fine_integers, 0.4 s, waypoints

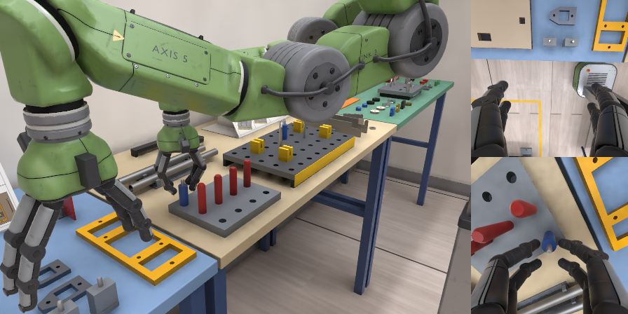R 498 213 925, 0 0 -100, 50 86 0, 28, tips 18 -22 147, 18 22 147, -18 22 147, -18 -21 146. L 255 586 1052, 0 0 -100, 0 -100 0, 126, tips 18 74 147, 18 -74 147, -18 -74 147, -18 74 147. Base. Camera -111 759 1322, 58 -72 -38, -78 -63 -1
49764,21298,92528,8185,30317,-7,2791,1836,-2182,14664,1842,2209,14704,-1842,2184,14675,-1842,-2141,14621,25494,58609,105236,31414,-8,-11,12610,1842,7401,14657,1842,-7408,14654,-1842,-7407,14654,-1842,7407,14654,0,0,0

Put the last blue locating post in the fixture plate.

49762,21280,92526,8063,30327,-3,1669,1836,-1682,14664,1842,1609,14704,-1842,1684,14675,-1842,-1741,14721,25491,58597,105203,31424,-8,4,12610,1842,7401,14657,1842,-7409,14653,-1842,-7409,14653,-1842,7409,14653,-14,-6,-3
